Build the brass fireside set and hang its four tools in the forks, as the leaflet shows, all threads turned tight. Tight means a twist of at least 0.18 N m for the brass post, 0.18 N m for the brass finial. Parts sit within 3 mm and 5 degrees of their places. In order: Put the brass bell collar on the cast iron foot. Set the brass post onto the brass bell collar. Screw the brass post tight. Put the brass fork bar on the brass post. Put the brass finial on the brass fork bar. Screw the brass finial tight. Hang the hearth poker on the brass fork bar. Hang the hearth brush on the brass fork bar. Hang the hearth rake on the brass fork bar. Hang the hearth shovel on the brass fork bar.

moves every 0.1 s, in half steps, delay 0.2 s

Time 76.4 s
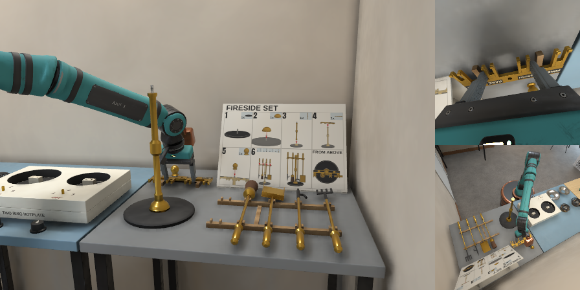C514 R467608556507594533402500520086

R496452498
R496448498
R498452499
R498462499
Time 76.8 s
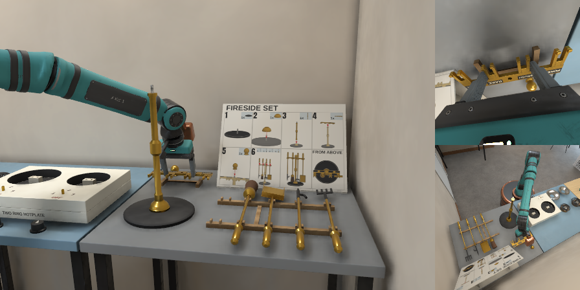C514 R467602555507594533402500520086

R498474499
hold
hold
hold
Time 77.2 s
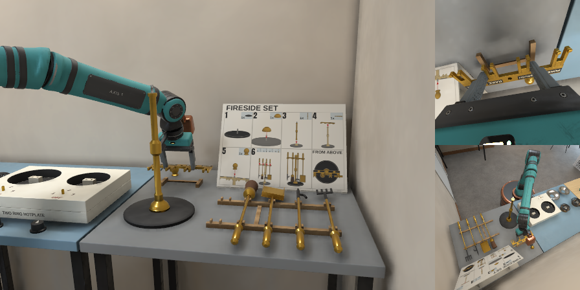C514 R467597555507594533402500520086

R497486496
R498474492498500499500
R495454484496500498500
R494434474492500498500
R492410464488500498500
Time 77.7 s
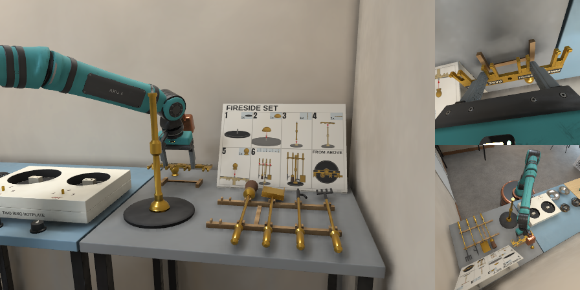C514 R467595555507594533402500520086

R492392452483502498500
R491378442479502497500
R488370434477502496500
R489366432477500496500
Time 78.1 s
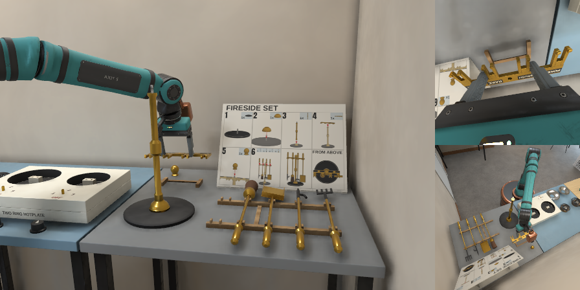C514 R466580548508597525402503520086

R489362430478500499500
R489364428482500504500
R489366425485500506500
R488368423491500509500
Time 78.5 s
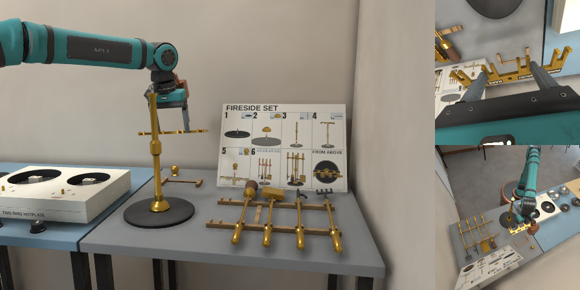C514 R464557537509599511402507519086

R487370420495498513500
R487376420500498516500
R487384415506498517500
R484396409515500510500
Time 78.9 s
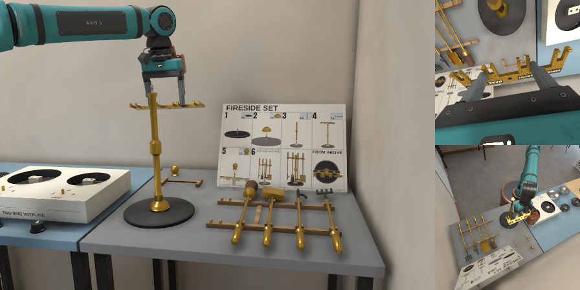C514 R462535523503600506402502519086

R482412404520500504500
R479434402525500496500
R479458406528500490500
R481484419528500486500
